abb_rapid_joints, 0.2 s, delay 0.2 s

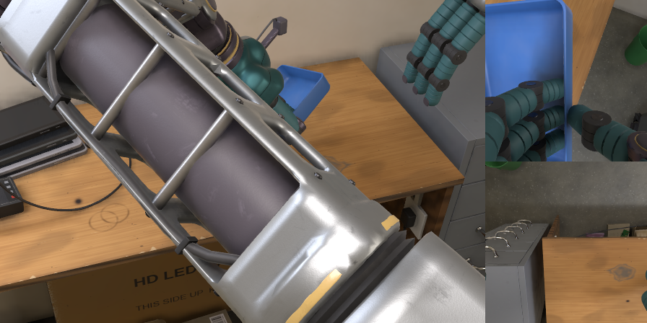R joints 9 43 0 82 -25 55 -85, 773 -343 307, 0 0 -100, 0 100 0, 202, tips 0 -119 232, 37 116 235, 0 116 235, -37 116 235. L joints 22 63 32 81 -26 36 33, 832 13 210, 13 -53 -84, -93 -35 8, 0, tips 0 16 231, 37 -10 234, 0 -10 234, -37 -10 234. Torso joints 221. Camera -50 408 957, 71 -26 -65, -33 -94 3
T_ROB_R: MoveAbsJ [9.3,43.2,0.4,81.6,-24.9,54.6,-84.6], vmax, fine, tool0;
T_ROB_R: g_MoveTo 201.7;
T_ROB_R: Set_thumb [0.0,-119.0,232.1];
T_ROB_R: Set_index [36.8,116.3,234.7];
T_ROB_R: Set_middle [0.0,116.3,234.7];
T_ROB_R: Set_ring [-36.8,116.3,234.7];
T_ROB_L: MoveAbsJ [21.7,63.0,31.5,80.9,-25.8,36.0,33.3], vmax, fine, tool0;
T_ROB_L: g_MoveTo 0.0;
T_ROB_L: Set_thumb [0.0,15.8,231.0];
T_ROB_L: Set_index [36.8,-10.3,234.4];
T_ROB_L: Set_middle [0.0,-10.0,234.2];
T_ROB_L: Set_ring [-36.8,-9.6,234.0];
Set_torso [220.7];

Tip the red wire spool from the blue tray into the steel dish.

T_ROB_R: MoveAbsJ [9.3,43.2,0.4,81.7,-24.9,54.4,-84.6], vmax, fine, tool0;
T_ROB_L: MoveAbsJ [38.0,66.8,43.5,85.6,-18.4,35.5,26.3], vmax, fine, tool0;
T_ROB_L: Set_thumb [0.0,-2.2,222.2];
T_ROB_L: Set_index [36.9,0.2,230.0];
T_ROB_L: Set_middle [0.0,0.2,230.0];
T_ROB_L: Set_ring [-36.9,0.2,230.0];
